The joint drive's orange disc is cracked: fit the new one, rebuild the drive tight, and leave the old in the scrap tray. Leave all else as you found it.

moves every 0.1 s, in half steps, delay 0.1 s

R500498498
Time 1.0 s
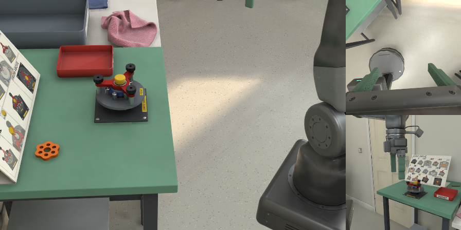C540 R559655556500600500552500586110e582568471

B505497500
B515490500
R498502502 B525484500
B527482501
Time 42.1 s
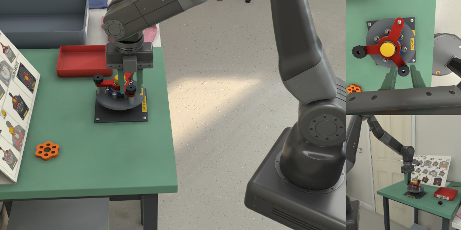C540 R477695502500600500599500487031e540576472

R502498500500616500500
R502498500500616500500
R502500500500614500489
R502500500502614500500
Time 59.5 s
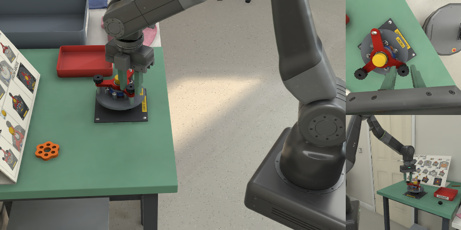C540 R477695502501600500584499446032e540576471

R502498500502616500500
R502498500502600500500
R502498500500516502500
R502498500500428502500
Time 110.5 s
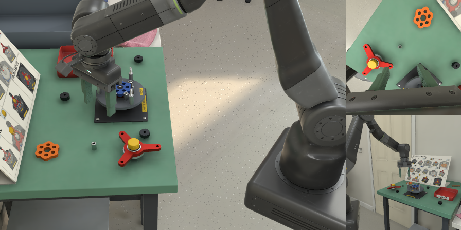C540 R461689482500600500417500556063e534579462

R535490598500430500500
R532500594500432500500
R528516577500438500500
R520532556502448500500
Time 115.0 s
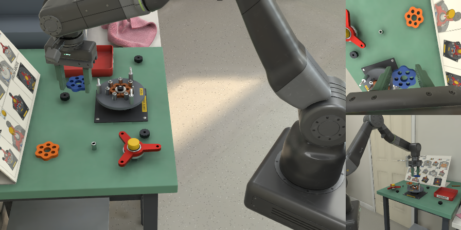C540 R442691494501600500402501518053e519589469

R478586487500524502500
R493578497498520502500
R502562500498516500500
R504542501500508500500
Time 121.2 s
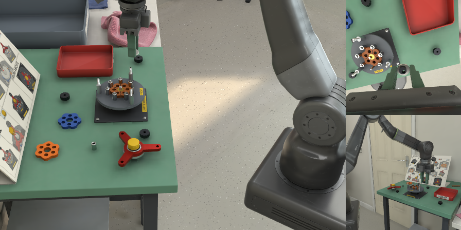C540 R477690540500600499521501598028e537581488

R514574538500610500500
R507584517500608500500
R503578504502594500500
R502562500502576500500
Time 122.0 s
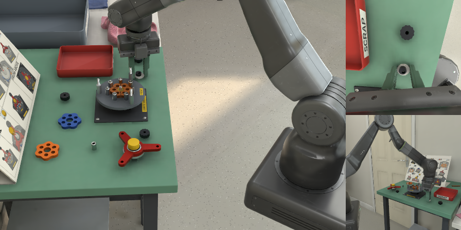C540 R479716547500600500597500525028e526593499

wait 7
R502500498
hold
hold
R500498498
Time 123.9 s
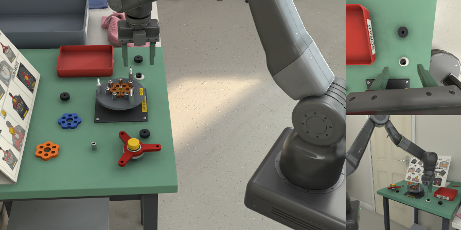C540 R479702547500600500599500512063e531588496

R487424453500538500500
R481448426500536498500
R477472410500536498500
R474492409500538500500
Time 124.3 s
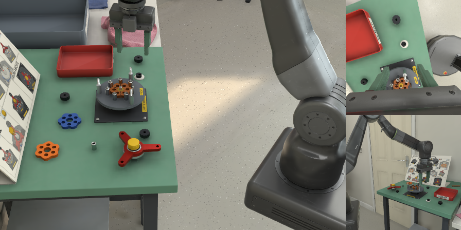C540 R475688534500600500599500483063e537581487

R481516424500534500500
R486534445498528500500
R494544473498516500500
R501542492
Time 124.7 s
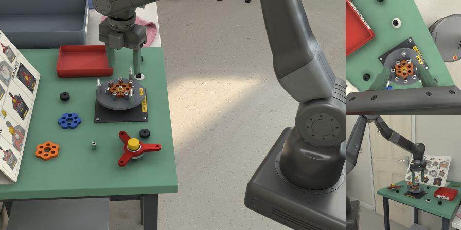C540 R471692520501600500592499460063e535580480

R502526500500500502500
hold
hold
hold
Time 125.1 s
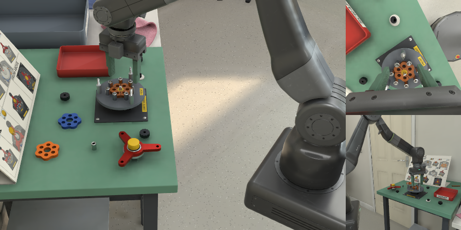C540 R471697519500600500591500460063e533582480

R502502500
R502508500
R502516500
R502524500
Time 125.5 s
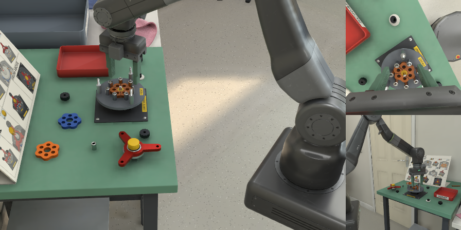C540 R471699519500600500591500460063e532582480

R502526500
R502522500
R502514498
R502508498
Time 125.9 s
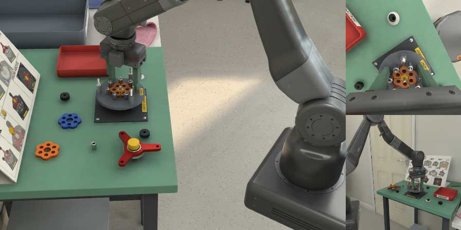C540 R471704519500600500591500460063e529584481

R502502498
hold
R502498500500500500484
R502498500
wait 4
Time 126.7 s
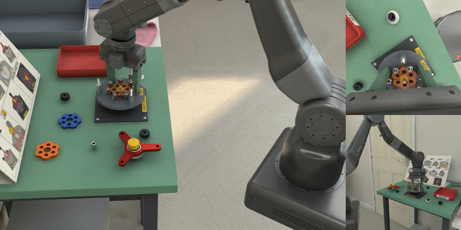C540 R471705519500600500591500460063e529584481

hold
hold
hold
R502498500500500500493
R502498500500500500504
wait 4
R502494500
R502488500
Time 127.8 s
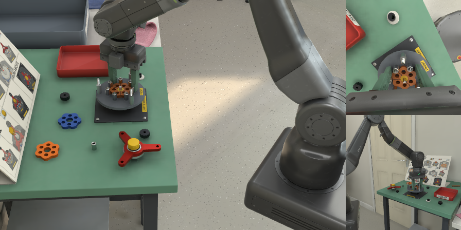C540 R471705519500600500591500460053e529584481

R502478500
R502470500
R502464500
R502462500
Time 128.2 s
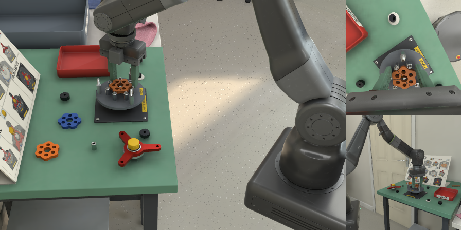C540 R471700519500600500591500460053e531583481

R500460500
R498460502
R490460518
R477462538
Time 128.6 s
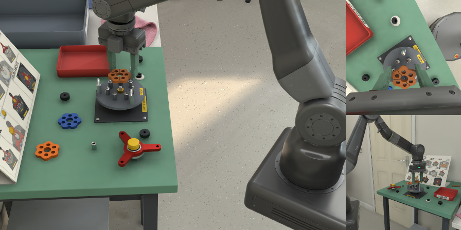C540 R470691520500600500592500460053e535580480

R460478558
R448492574
R445500581
R445500581
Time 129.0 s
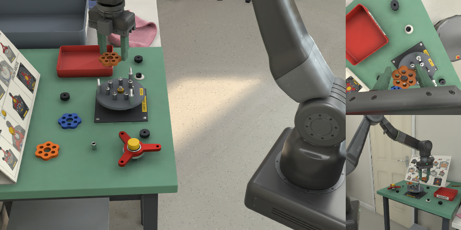C540 R462687532501600500591499460053e529585485

R445500581
R445504581
R447518579
R452536572
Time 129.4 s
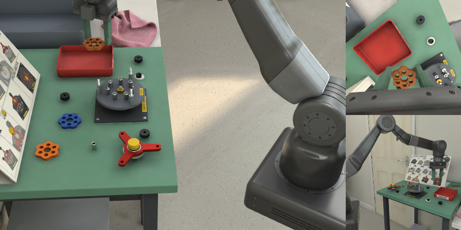C540 R449687550501600500591499460053e518598496

R464558554
R477572536
R490564516
R497544505
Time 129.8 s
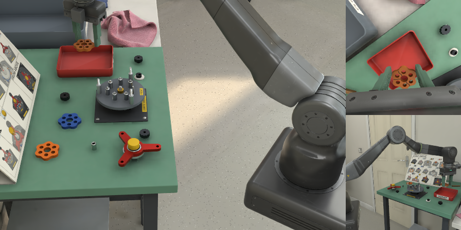C540 R441700563501600500591499460053e508614506

R500522500
hold
hold
hold
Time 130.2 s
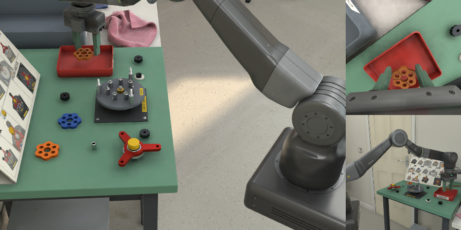C540 R440706564500600500592500460053e507617507

R501516496
R503534495
R501538496
R502532498500500500510
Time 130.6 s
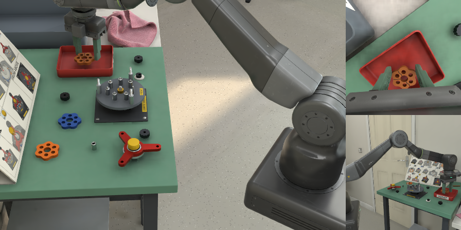C540 R440711563500600500591500460053e506618507

R502522500500500500507
R502510500
hold
hold
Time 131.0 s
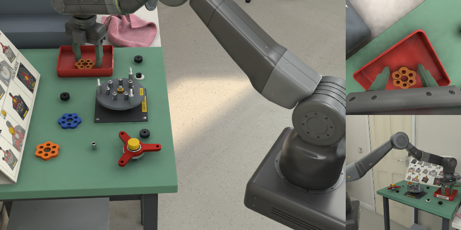C540 R440715563501600500591500460060e505620507

hold
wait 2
R502470500
R502440498500500500505
R503418492500506500500
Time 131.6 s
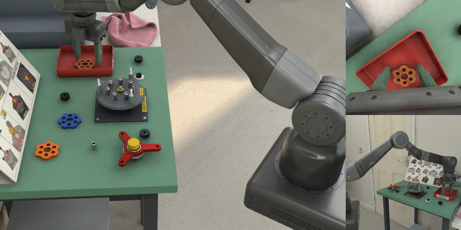C540 R440711563500600500591500460060e506619507

R501414482500510500500
R496414460500512500500
R495424436500514500500
R493446414500514500500
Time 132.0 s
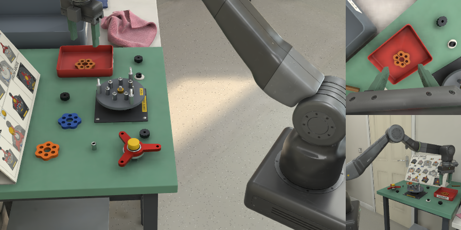C540 R440693557500600500588500453065e509610503

R493470400500514500500
R492488394500514500500
R492496394500514500500
R492498394498514500500
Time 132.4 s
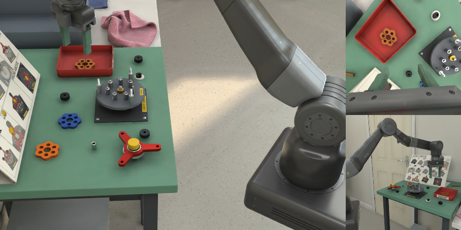C540 R437687532500600501581500442065e513598487

R492498392498514500500
R492498392500514500500
R494500394500514500500
R492498394500514500500
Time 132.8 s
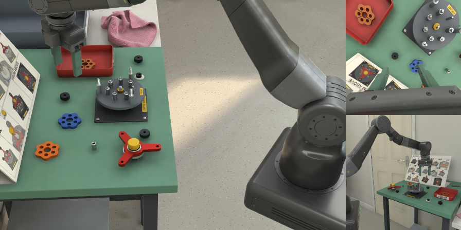C540 R435687508500600500575500433065e515594475

R492500394498514500500
R492504394498514500500
R493512398500514500500
R494534406500512500500
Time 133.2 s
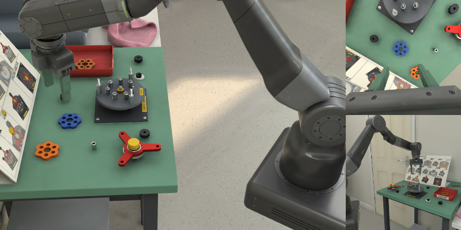C540 R433689484500600500567500426065e515592464

R496558418498512500500
R498578444498514502500
R499586468500514502500
R502572486500510500500
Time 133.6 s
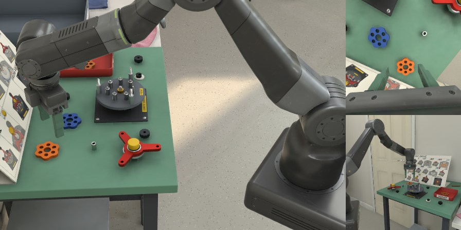C540 R432703471500600500560500420065e512596459

R501550496498506500500
R502524500
hold
R504498499
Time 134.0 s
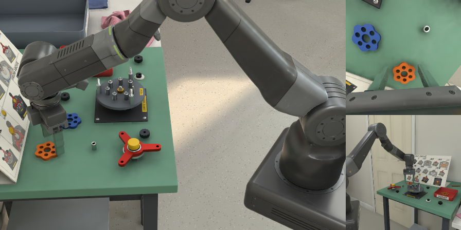C540 R432712470500600500556500417065e507600457

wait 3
R502498502
hold
R502498502
hold
hold
R504502501
R505506503
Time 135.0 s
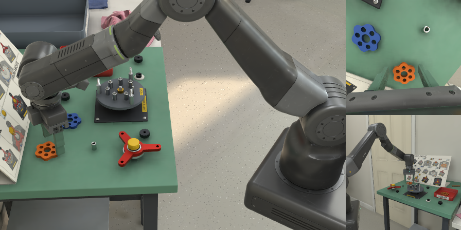C540 R432712470500600500557500418065e507600457

R504514501
R502520500
R502514500
hold
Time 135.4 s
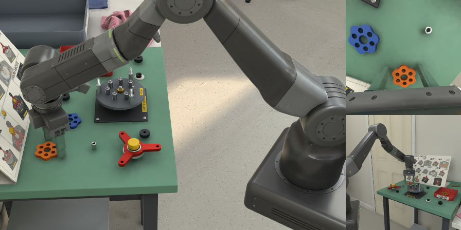C540 R432716470500600500557500418065e506602457

hold
R502496502500500500482
hold
hold
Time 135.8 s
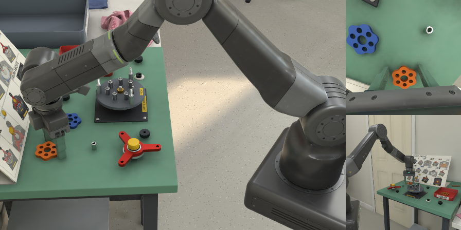C540 R432716470500600500557500418065e506602458

hold
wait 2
R502498500500500502493
R502498500500500502504
hold
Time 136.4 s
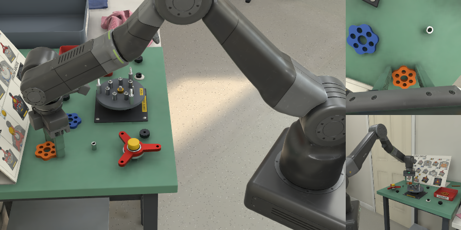C540 R432716470500600500557500418053e506602458

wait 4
R502492502
R502482502
R502458502500494500500
R504434501500488500500
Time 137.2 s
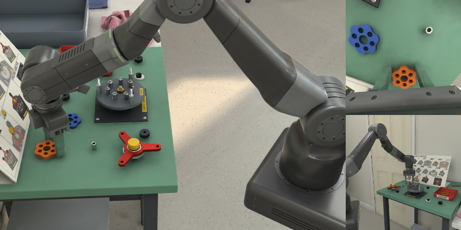C540 R432714470500600500557500418053e507601458

R509414509500484500500
R519408521500482498500
R534418539500482498500
R547434556500482500500
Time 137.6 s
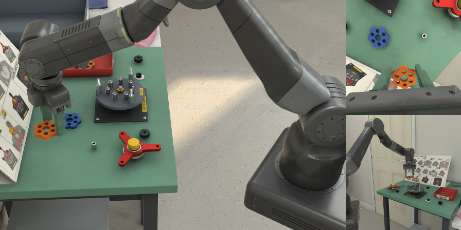C540 R435695474500600500567500426053e517591460

R555456569500480500500
R562474576500480500500
R564490577500482500500
R564496579502482500500
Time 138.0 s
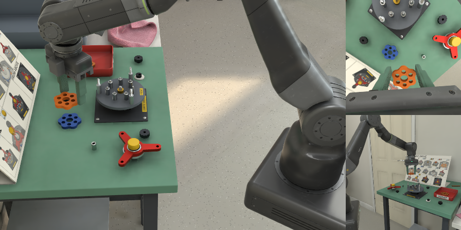C540 R447687489500600499577500437053e527584467

R564498579502480500500
R564498579500480500500
R564498579500482498500
R562502578502482498500
